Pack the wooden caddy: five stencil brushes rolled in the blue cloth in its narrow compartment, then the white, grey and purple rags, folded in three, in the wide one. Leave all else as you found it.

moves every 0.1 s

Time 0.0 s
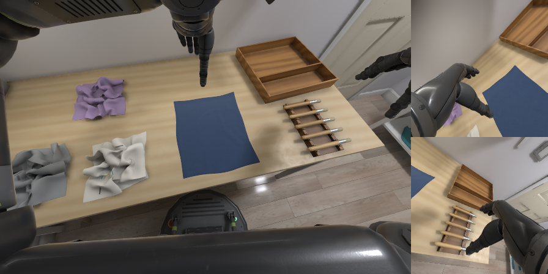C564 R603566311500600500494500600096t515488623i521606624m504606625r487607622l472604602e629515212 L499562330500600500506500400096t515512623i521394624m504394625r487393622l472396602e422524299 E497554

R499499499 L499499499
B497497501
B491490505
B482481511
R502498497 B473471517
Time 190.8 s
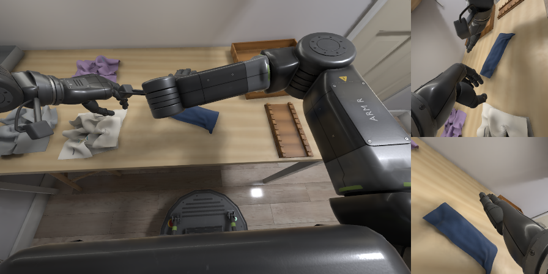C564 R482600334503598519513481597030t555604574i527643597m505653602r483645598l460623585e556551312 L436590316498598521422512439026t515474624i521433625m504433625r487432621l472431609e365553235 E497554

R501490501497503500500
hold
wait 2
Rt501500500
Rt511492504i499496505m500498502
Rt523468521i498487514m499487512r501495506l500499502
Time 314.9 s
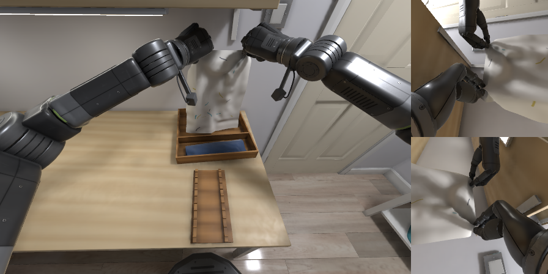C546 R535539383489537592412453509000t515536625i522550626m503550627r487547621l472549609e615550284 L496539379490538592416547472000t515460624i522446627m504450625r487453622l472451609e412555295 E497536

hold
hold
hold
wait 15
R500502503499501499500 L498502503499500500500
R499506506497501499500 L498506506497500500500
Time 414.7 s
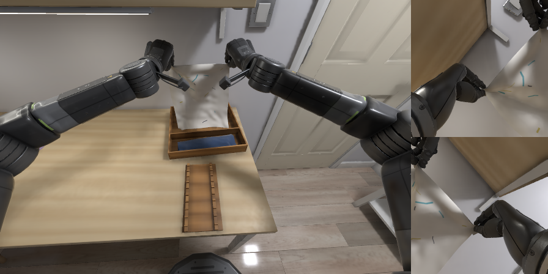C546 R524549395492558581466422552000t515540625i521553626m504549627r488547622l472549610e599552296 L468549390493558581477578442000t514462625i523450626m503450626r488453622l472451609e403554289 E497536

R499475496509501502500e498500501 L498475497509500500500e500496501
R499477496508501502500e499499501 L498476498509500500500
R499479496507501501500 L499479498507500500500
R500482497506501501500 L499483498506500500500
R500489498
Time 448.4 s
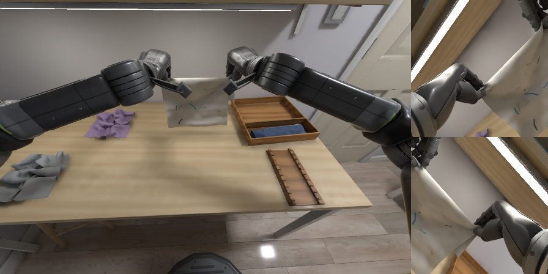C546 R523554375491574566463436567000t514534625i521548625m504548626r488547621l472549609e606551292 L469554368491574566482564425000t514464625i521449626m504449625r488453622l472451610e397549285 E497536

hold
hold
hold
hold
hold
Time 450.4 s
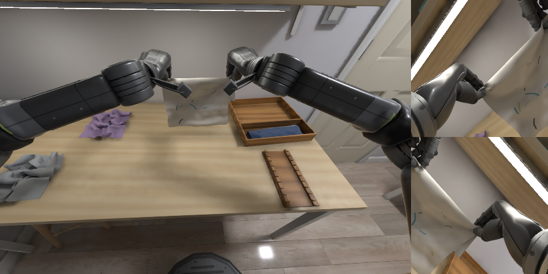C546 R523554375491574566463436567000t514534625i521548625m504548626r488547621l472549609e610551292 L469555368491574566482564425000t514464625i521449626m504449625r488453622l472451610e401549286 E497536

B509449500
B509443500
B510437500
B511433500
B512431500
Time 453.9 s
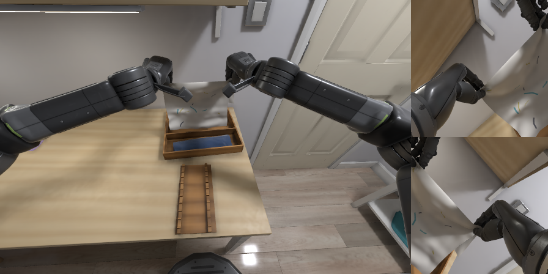C546 R523559377491576564462438569000t514534625i521548625m504548626r488547621l472549609e605553292 L469560369491576564483563424000t514464625i521449626m504449625r488453622l472451610e398552286 E497536

R500512502498500500500 L499512502
R500512501 L499512502499500500500
R500513501499500500500 L499513501499500500500
R500512501499500500500 L500513501498500500500
R500511502498500500500 L500513500498500500500
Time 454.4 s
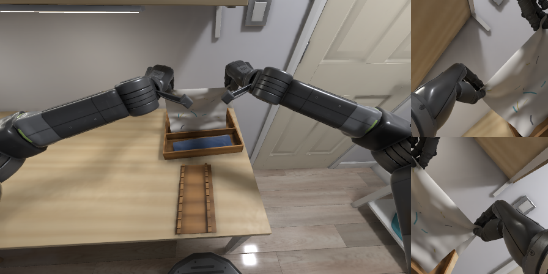C546 R523566378491578562462440570000t514534625i521548625m504548626r488547621l472549609e605556293 L469567370492578562483560422000t514464625i521449626m504449625r488453622l472451610e398555286 E497536

R500509504 L499513502e500503500
R499508506499500499500 L499511503499500500500
R499507509499500499500 L498509506499500500500
R498505511 L498507508
R498504512499500500500 L498506511499500500500
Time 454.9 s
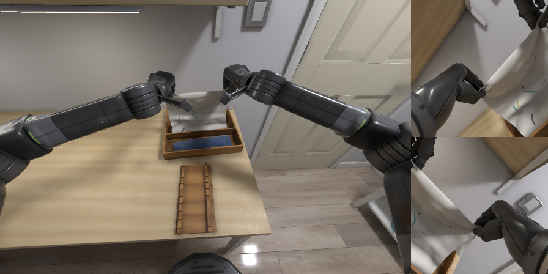C546 R522570382492579560462442572000t514534625i521548625m504549626r488547621l472549609e603557294 L469572373492579561483559421000t514464625i521449626m504449625r488453622l472451610e399557286 E497536

R499503512e493498505 L498505512
R499503511499500500500 L498504512499500499500
R499503512 L497504512499500499500
R498504512 L498503512499500500500
R498504512 L498504512499500500500
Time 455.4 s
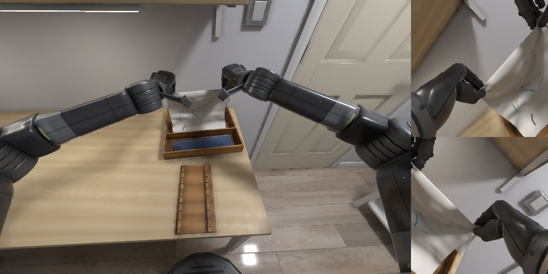C547 R522572389492580559462443573000t514534625i521548625m504549626r488547621l472549609e599557296 L468575380492580559483557420000t514464625i521449626m504449625r488453622l472451610e401558288 E497536

R498505511499500500500 L498504512
R499505511 L497505512499500500500
R499506510499500500500 L498505511499500500500
R499507509499500499500 L498506511
R499508509499500499500 L498507510499500500500e506500503
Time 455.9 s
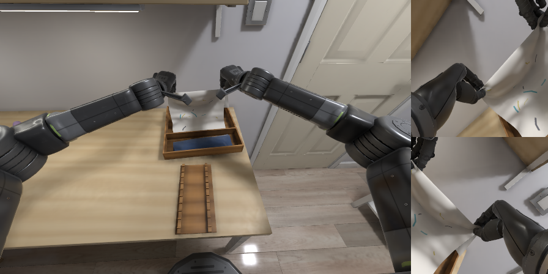C547 R521576394492582557462444574000t514534625i521548625m504548626r488547621l472549609e596558298 L467578386492581558483556419000t514464625i521449626m504449625r488453622l472451610e403559289 E497536

R499508509499500500500 L498509510499500500500
R499508509499500500500 L498509509499500500500
R499509509498500500500 L499510509498500500500
R499509509 L498509509
R499508509499500500500 L498509509499500499500
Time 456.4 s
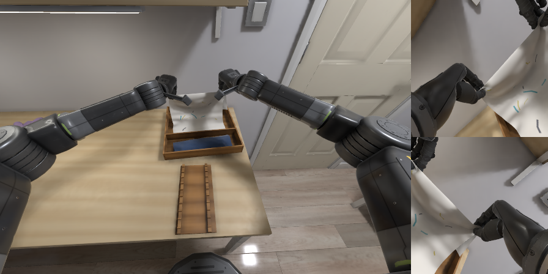C546 R520581399492583555462446575000t514534625i521548625m504548626r488547621l472549609e592559300 L466584391492583555484554417000t514464625i521449626m504449625r488453622l472451610e406560291 E497536

R499508508499500499500 L498509509499500499500
R499508508 L498508509499500500500
R499508509499500500500 L499509509498500500500
R499509509498500500500 L499509509
R499509509 L498509510499500500500
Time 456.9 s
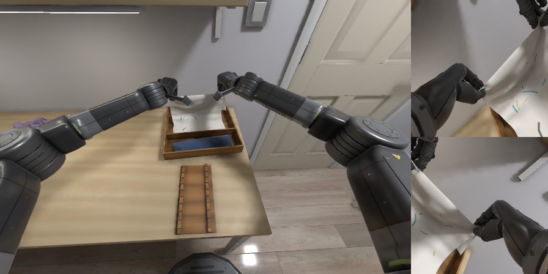C546 R519586404492585553461449577000t514534625i521548625m504549626r488547621l472549609e587560302 L466589396493585553484551416000t514464625i521449626m504449625r488453622l472451610e409562292 E497536

R499508509 L498509509499500500500
R499508509499501500500 L498509509
R498508509 L498508509499500500500
R499508508498500499500 L498508509498500500500
R499508508 L499508509
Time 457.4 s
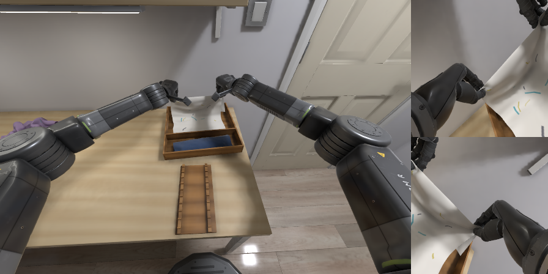C546 R519591409493586551461451578000t514534625i521548625m504548626r488547621l472549609e582561304 L465594401493586551484549414000t514464625i521449626m504449625r488453622l472451610e413564294 E497536

R499506508499500500500 L499508509499500500500
R499507507e488499504 L499507507499500500500
L498504504e506498503
R500500501
L500498499
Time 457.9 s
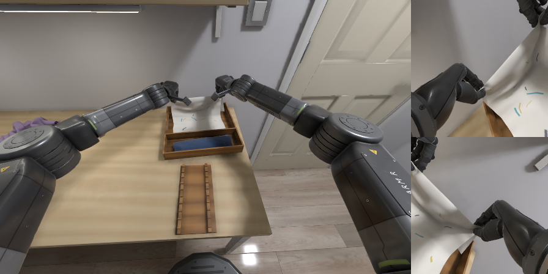C547 R518593411493586550461451578000t514534625i521548625m504548626r488547621l472549609e579561304 L465596404493587549484548414000t514464625i521449626m504449625r488453622l472451610e416564295 E497536

hold
hold
hold
hold
hold
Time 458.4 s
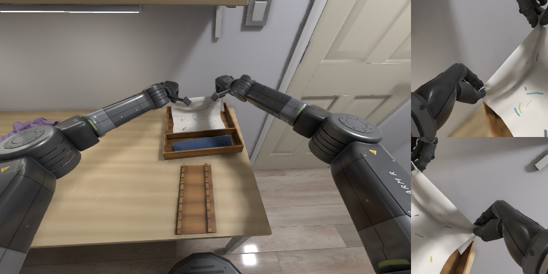C547 R518593411493586550461451578000t514534625i521548625m504549626r488547621l472549609e578561305 L465596404493587550484548414000t514464625i521449626m504449625r488453622l472451610e416564295 E497536

hold
hold
hold
hold
hold
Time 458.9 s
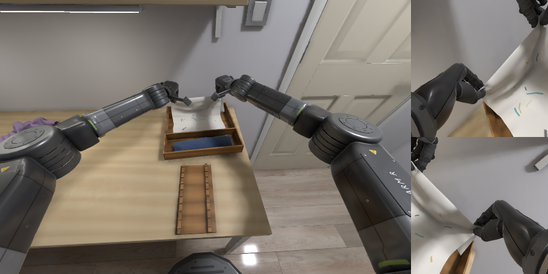C547 R518593411493586550461451578000t514534625i521548625m504549626r488547621l472549609e578561305 L465596404493587550484548414000t514464625i521449626m504449625r488453622l472451610e416564295 E497536

hold
hold
R500503498 L499502498
R499507497 L499505497
R499509496499500500500 L499507495
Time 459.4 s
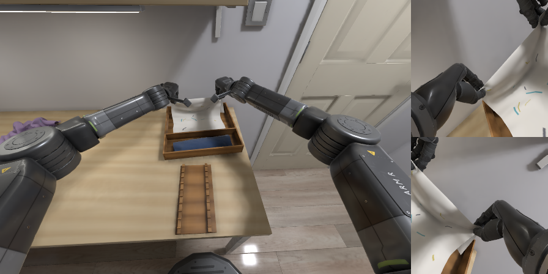C547 R518596411493586550461451578000t514534625i521548625m504549626r488547621l472549609e578562305 L464598403493587550484548414000t514464625i521449626m504449625r488453622l472451610e416564295 E497536

R499507495 L499506494499500499500
R500506492498500499500 L500506493498500499500
R501506490498500499500 L500505492498500500500
R502505489497500499500 L501505491498500500500
R502505489 L501504491498500500500
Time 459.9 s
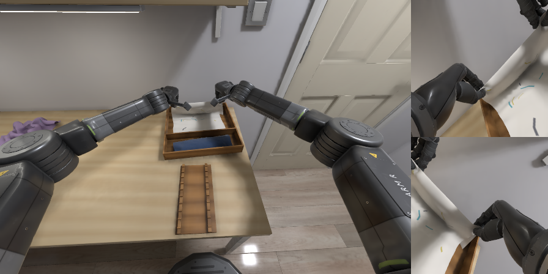C547 R518599408494588547461454580000t514534625i521548625m504549626r488547621l472549609e580563304 L465601400493588547484546413000t514464625i521449626m504449625r488453622l472451610e414566294 E497536

R501504489498500500500 L500504491498500500500
R501505490498500500500 L500504491498500500500
R502504490498500500500 L501505491498500500500
R502505490498500500500 L501504492498500499500
R502505490497500499500 L501504492498500500500
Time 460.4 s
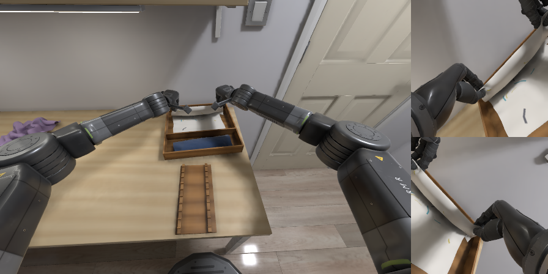C547 R519602403494590544461457582000t514534625i521548625m504548626r488547621l472549609e584565303 L465604396494590544485543411000t514464625i521449626m504449625r488453622l472451610e412567293 E497536

R501505490 L500504492498500500500
R501504489498500500500 L501505491498500500500
R501505489498500500500 L501505491498500499500
R501505490497500500500 L501504491498500500500
R501505490 L500504491498500500500
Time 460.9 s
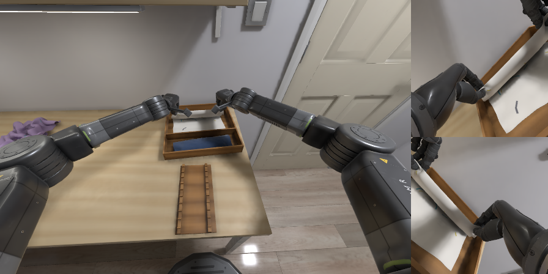C547 R519605399494591541461460583000t514534625i521548625m504548626r488547621l472549609e586565302 L466607393494591541485540410000t514464625i521449626m504449625r488453622l472451610e410568292 E497536

R502505490498500499500 L500504491498500500500
R502505489498500499500 L500505492498500499500
R501504490497500500500 L501504492498500499500
R501505490497500500500 L501505491497500500500e498498499
R501505491497500500500 L501504491497500500500
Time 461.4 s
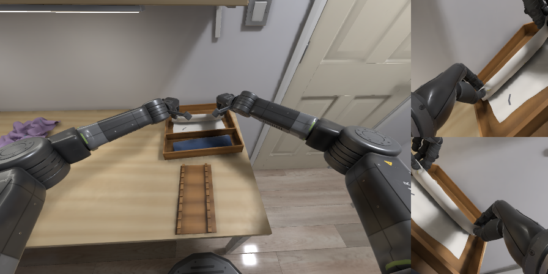C547 R520608394495593537461464585000t514534625i521548625m504548626r488547621l472549609e589566300 L466610389495593537485536408000t514464625i521449626m504449625r488453622l472451610e409569291 E497536

R502505490497500499500 L501504492497500500500
R502505490497500499500 L501504492497500500500
R502505490496500499500e502497499 L501504492496500500500
R501506490496500500500e502497500 L500504492496500499500
R501505491497500500500 L500504492496500499500
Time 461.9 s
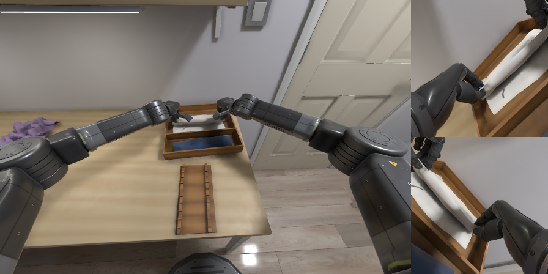C546 R521611390496595532460469587000t514534625i521548625m504548626r488547621l472549609e591566300 L467612385495594532485532406000t514464625i521449626m504449625r488453622l472451610e408568291 E497536

R502505491497500499500 L501504491496500499500
R502505490497499499500 L501503492496500500500
R502505490497499499500 L501503492496500500500
R502505491497500500500 L501503493497500500500
L500502495
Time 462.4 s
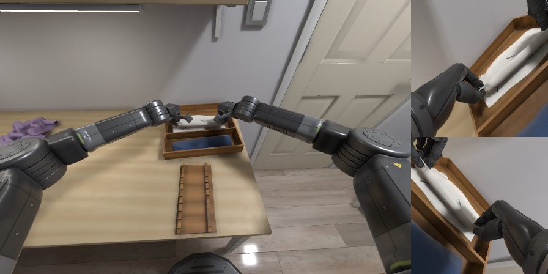C547 R522614385496596526460474588000t514534625i521548625m504548626r488547621l472549609e593566299 L467614381496596526486525404000t514464625i521449626m504449625r488453622l472451610e408568291 E497536

R500500497499500500500
hold
hold
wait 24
Ri500493497m500497498 L500499498i500508497
Rt501508497i500500499m500503499r499505501l499505501 L500499497t501494498i500502499m500498500r499494500l499495500
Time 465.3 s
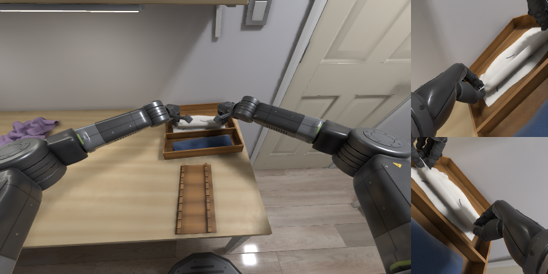C547 R522614385496597526460475588000t514534625i521548625m503549626r488547621l472549609e593566299 L467615381496596526486525404000t515464625i521449626m504449625r488453622l472451610e407569290 E497536

R500499498t501499499i500511501m500512500r499514501l499512501 L500499497t501503499i500492500m500490500r500489500l499488501
R500499497t501494499i500518501m501516500r500518500l500519501 L500499497t500509500i500485501m500487500r499479502l500482500
Rt501492500i500517499m500514500l501513499 Lt500510500i500486499m500487500r500485500l500487500
R500499498r500507500l501507499 L501499497i500491499m500493500l501494499
R500499498i500504500m500503500r500503500l501503499 Li500497499r501498499l501496499
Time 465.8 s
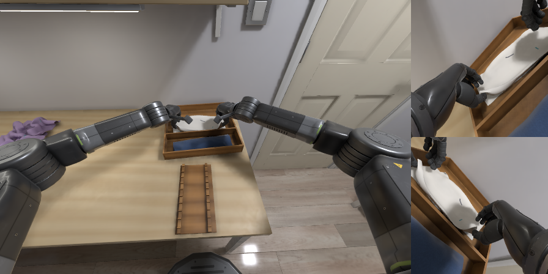C547 R522614384496597526460475588024t515527624i521567625m504566625r487566622l472567609e593566299 L467615380496596526486525404024t515473624i521433625m504434625r487433622l472434609e407569290 E497536

L501499497
R500499498 Li500501500l500498500
R500499498i500499500 L500499498
hold
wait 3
R500493498 L500492498
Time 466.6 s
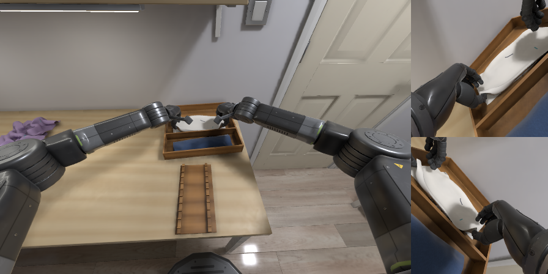C547 R522615384496597526460475588025t516527624i521566625m504566625r488567621l473569609e593566298 L467615380496596526486525404024t515473624i521434625m504434625r488433622l472431609e407569290 E497536

R500487498 L500486497
R500481497 L500479496
R501479496 L501478495e498487501
R501479495 L501477493499500500500
R501479493499500500500 L501479491
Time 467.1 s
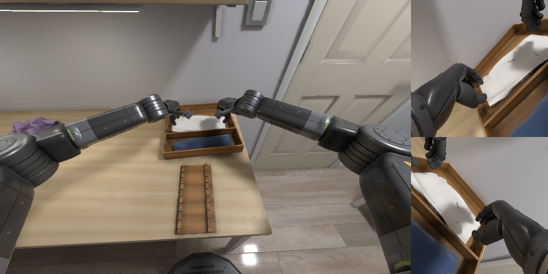C547 R522607383496596526460475588025t516527624i521566625m504566625r488567622l473569609e595563298 L468607378496597526486525404024t515473624i521434625m504434625r488433622l472431609e405564290 E497536

R500480490 L501481488498500500500
R501481488498500500500 L501482485
R501481487498500500500e505487498 L502481484498500499500
R502482487498500499500 L502482483498500499500
R502482487498500499500 L502482484498500500500
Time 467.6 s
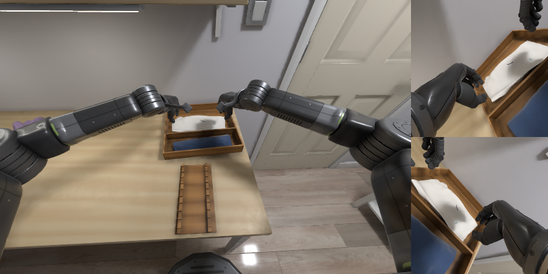C547 R523598378497597524460477589025t516527624i521566625m504566625r488567622l473569609e598557297 L468598372497597523486523404024t515473624i521434625m504434625r488433622l472431609e402560289 E497536

R502483487 L502484484498500500500
R502484489498500500500 L502485486
R501487490 L502487488498500500500
R500492493 L501491492
hold
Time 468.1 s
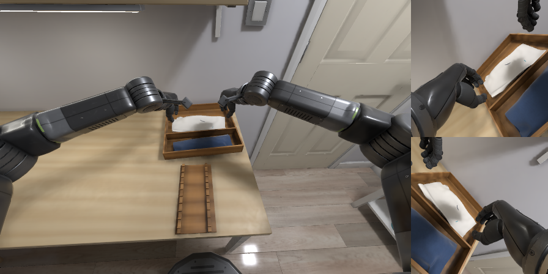C547 R523592373497598521460480589025t516527624i521566625m504566625r488567622l473569609e600554296 L469592366497598520486520403024t515473624i521434625m504434625r488433622l472431609e401557288 E497536

hold
hold
B500501500
B499505500
B499510500
B498515500
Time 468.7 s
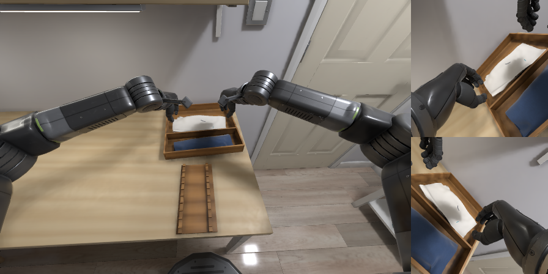C547 R523592373497598521460480589025t516527624i521566625m504566625r488567622l473569609e599554296 L469592365497598520486519403024t515473624i521434625m504434625r488433622l472431609e400557288 E497536

B497520500
B496526500
B496531500
B496536500
B495541500
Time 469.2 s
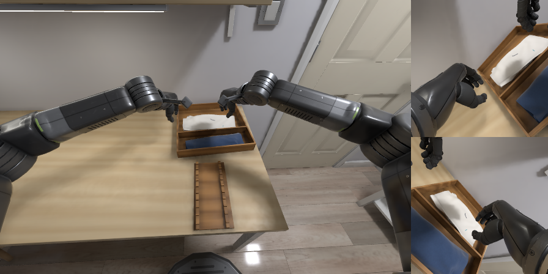C547 R523592373497598521460480589025t516527624i521566625m504566625r488567622l473569609e599554296 L469592365497598520486520403024t515473624i521434625m504434625r488433622l472431609e400557288 E497536

B494545500
B493549500
B493553500
B492558500
B492561500
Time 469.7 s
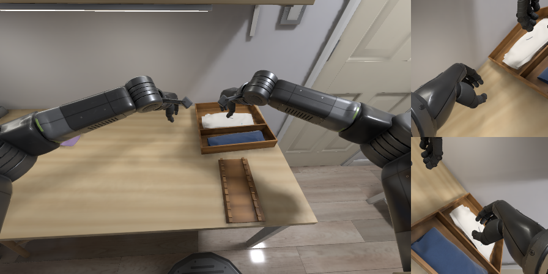C547 R523592373497598521460480589025t516527624i521566625m504566625r488567622l473569609e600554296 L469592365497598520486520403024t515473624i521434625m504434625r488433622l472431609e400557288 E497536

B491565500
B491567500
B490570500
B490571500
B490574500
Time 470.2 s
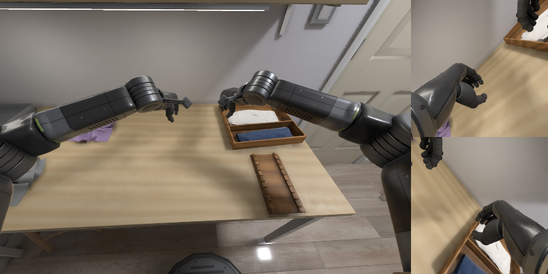C547 R523592373497598521460480589025t516527624i521566625m504566625r488567622l473569609e596554295 L469592365497598520486520403024t515473624i521434625m504434625r488433622l472431609e397557287 E497536

B490576500
B490577500
B490577500
B490578500
B489578500
